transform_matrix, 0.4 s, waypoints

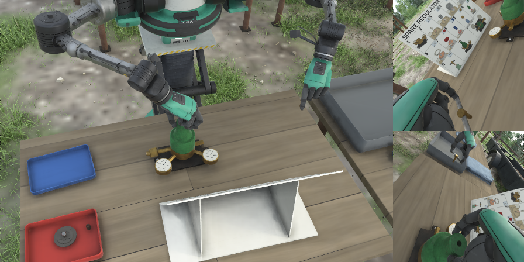R 527 -124 161, -1 -1 -100, 29 96 -1, 32, tips 14 22 124, 24 69 125, 6 69 125, -10 40 59, -21 40 54. L 504 288 142, -1 0 -100, -82 58 1, 43, tips 15 -8 125, 15 -85 125, 6 -45 63, -10 -43 56, -22 -42 51. Base. Camera 1217 -322 982, -61 21 -76, 29 96 4
right matrix: -0.957 0.291 -0.011 0.527 0.291 0.957 -0.007 -0.124 0.008 -0.010 -1.000 0.161; gripper: 0.032; thumb: 0.014 0.022 0.124; index: 0.024 0.069 0.125; middle: 0.006 0.069 0.125; ring: -0.010 0.040 0.059; little: -0.021 0.040 0.054
left matrix: -0.575 -0.818 -0.009 0.504 -0.818 0.575 -0.001 0.288 0.006 0.007 -1.000 0.142; gripper: 0.043; thumb: 0.015 -0.008 0.125; index: 0.015 -0.085 0.125; middle: 0.006 -0.045 0.063; ring: -0.010 -0.043 0.056; little: -0.022 -0.042 0.051
base: 0.000 0.000 0.000

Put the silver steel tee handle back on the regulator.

right matrix: -0.485 0.874 -0.003 0.527 0.874 0.485 0.003 -0.123 0.004 -0.001 -1.000 0.161; gripper: 0.017; thumb: 0.018 0.042 0.120; index: 0.023 0.058 0.122; middle: 0.006 0.061 0.122; ring: -0.010 0.042 0.056; little: -0.022 0.042 0.051
left gripper: 0.028; thumb: 0.016 -0.021 0.124; index: 0.016 -0.073 0.125; ring: -0.011 -0.044 0.055; little: -0.021 -0.041 0.051
